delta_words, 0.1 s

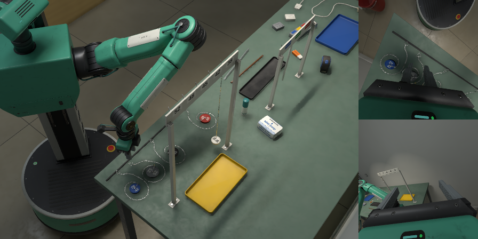R -564 920 706, 94 7 -33, -34 15 -93, 110. L -202 1353 914, 2 100 1, 28 -1 96, 30. Camera 1442, -1 78 62, 100 1 0

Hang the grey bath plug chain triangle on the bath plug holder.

R right 0 tipaway 0 L down 19 cw 1
